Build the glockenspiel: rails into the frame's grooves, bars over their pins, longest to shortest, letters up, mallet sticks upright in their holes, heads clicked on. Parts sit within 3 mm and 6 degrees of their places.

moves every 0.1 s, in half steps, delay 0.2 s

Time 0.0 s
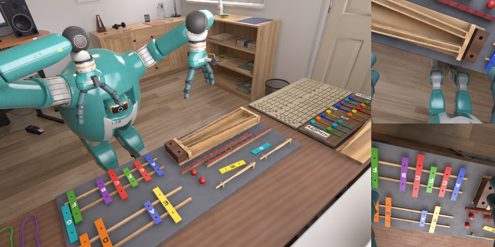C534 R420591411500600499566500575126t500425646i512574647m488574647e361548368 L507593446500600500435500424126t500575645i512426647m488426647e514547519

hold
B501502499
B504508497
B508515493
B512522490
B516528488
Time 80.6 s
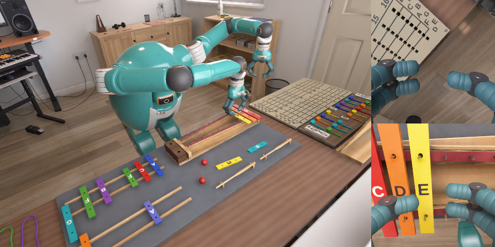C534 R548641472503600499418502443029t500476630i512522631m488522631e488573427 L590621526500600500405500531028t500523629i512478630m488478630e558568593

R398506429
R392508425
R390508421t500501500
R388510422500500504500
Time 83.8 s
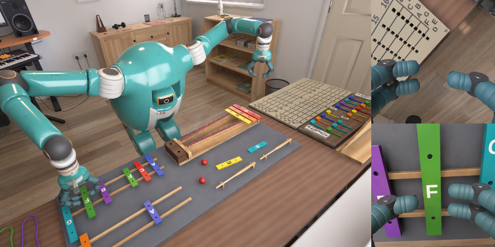C534 R400655370499600500417499444031t500476630i512524631m488523630e351564416 L590621526500600501405500531028t500523629i512478630m488478630e558568593

R502524499500502500500i500495500
R502510499t500503500i500495500m500495500
Rt500502500i500495500m500495500
Rt500502500
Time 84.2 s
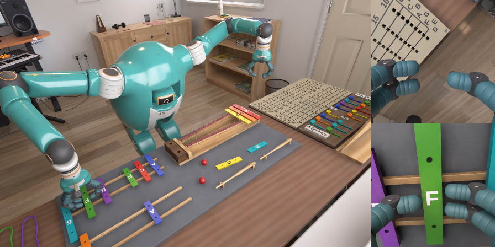C534 R401659369499600500417499445023t500480630i512520631m488519630e352564414 L590621525500600501405500531028t500523629i512478630m488478630e558568593

Rt500498500i500499500m500501500
Rt500506496i500495497m500495497
Rt500505497i500496498m500496498
hold
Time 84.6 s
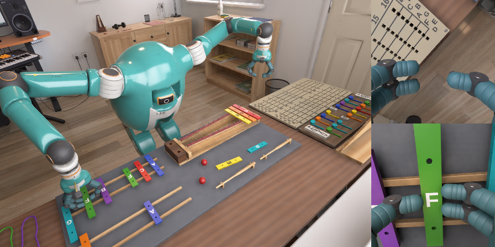C534 R401659369499600499417499445018t500481630i512516631m488516631e352564414 L589621526500600501405500531028t500523629i512478630m488478630e558568593

R500500500t500502499i500498500m500498500
R500500500
R500498500
R500494500t500503499m500497499
R506484504i500498499
R516476510t500504499i500497499m500497499
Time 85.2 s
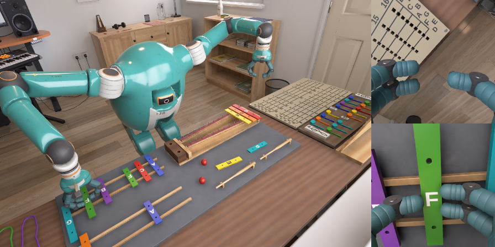C534 R401659369499600499417499445016t500482629i512515630m488515630e352564414 L589621526500600501405500531028t500523629i512478630m488478630e558568593

R530474521i500496499m500496499e495506503
R543478531t500505498
R555482538t500506497i500495498m500495498
R564484547t500507497m500494498
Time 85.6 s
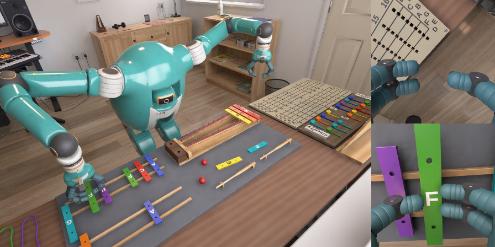C534 R405654373500600499417499445016t500482630i512515631m488515630e351565415 L590621526500600500405500530028t500523629i512478630m488478630e558567593

R574484554t500507496i500494497m500494497
R583486558t500508496m500493497
R592486563i500493497
R598484567t500507496i500494497
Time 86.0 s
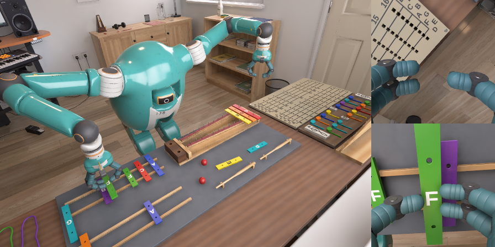C534 R420650383500600499417499445016t500482630i512515631m488515631e354565411 L589621526500600501405500531028t500523629i512478630m488478630e558567593

R599484570503500501500m500494497
R600484572t500506497i500495498m500495498
R602484571e610508433
R604484570e622500440
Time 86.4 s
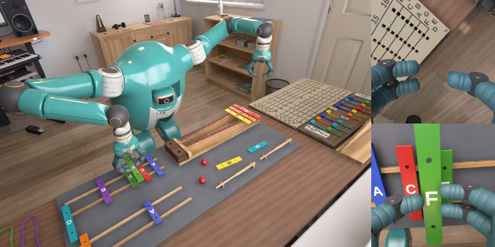C534 R442647398500600500417500445016t500482630i512515631m488515631e368567397 L589621526500600501405500531028t500523629i512478630m488478630e558567593

R602484571500498500500t500505497i500496498e636498451
R601484569m500496498e640498465
R604484570e643494479
R604484570
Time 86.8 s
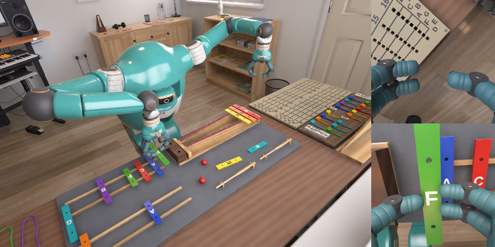C534 R464644414500600500417500444016t500482630i512514631m488514631e394568384 L590621526500600501405500531028t500523629i512478630m488478630e558567593

R602484571
R602484571
R604484570i500497498e630492536
R605484572499500498500e621488545
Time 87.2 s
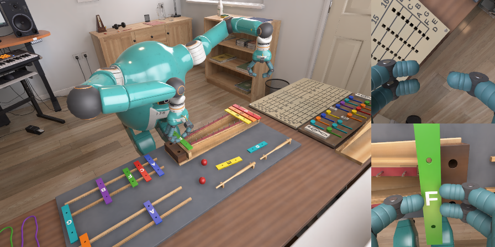C534 R487640429500600501417500444016t500482630i512514631m488514631e426567382 L590621525500600501405500531028t500523629i512478630m488478630e558567593

R605484572e614494555
R602484571501500497500e603500560
R601484569e597496569
R600484568e588496574
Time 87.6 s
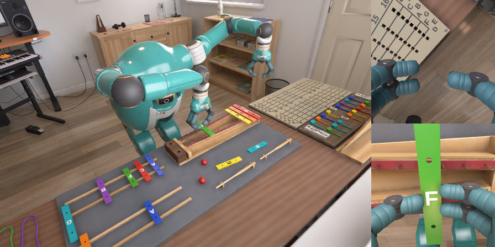C534 R510637445500600500417500444016t500482630i512514631m488514631e453566392 L590621526500600501405500531028t500523629i512478630m488478630e558567593

R595486566e576504572
R585490559e567508572
R576494553
R568500545
